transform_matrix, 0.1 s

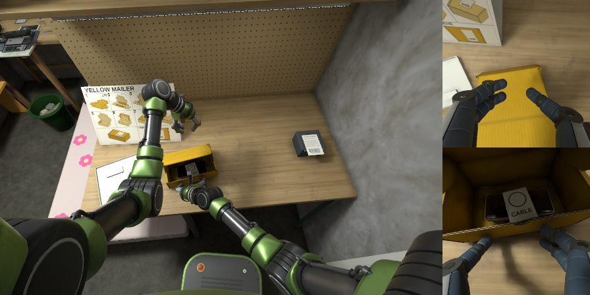R 460 166 43, 60 15 -78, 26 -97 1, 75, tips 0 -47 146, 12 45 147, -12 45 147. L 630 188 227, 5 0 -100, 11 -99 0, 30, tips 0 24 145, 12 -23 147, -12 -23 147. Base. Camera 102 6 974, 51 4 -86, 7 -100 0
right matrix: 0.755 0.262 0.602 0.460 0.212 -0.965 0.154 0.166 0.621 0.011 -0.784 0.043; gripper: 0.075; thumb: 0.000 -0.047 0.146; index: 0.012 0.045 0.147; middle: -0.012 0.045 0.147
left matrix: 0.993 0.106 0.045 0.630 0.106 -0.994 0.000 0.188 0.045 0.004 -0.999 0.227; gripper: 0.030; thumb: 0.000 0.024 0.145; index: 0.012 -0.023 0.147; middle: -0.012 -0.023 0.147
base: 0.000 0.000 0.000

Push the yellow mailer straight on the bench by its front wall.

right matrix: 0.755 0.270 0.597 0.456 0.221 -0.963 0.156 0.165 0.617 0.015 -0.787 0.043; gripper: 0.072; thumb: 0.000 -0.042 0.146; index: 0.012 0.042 0.147; middle: -0.012 0.041 0.147
left matrix: 0.993 0.106 0.045 0.630 0.106 -0.994 0.001 0.188 0.045 0.004 -0.999 0.227; index: 0.012 -0.023 0.146; middle: -0.012 -0.023 0.146
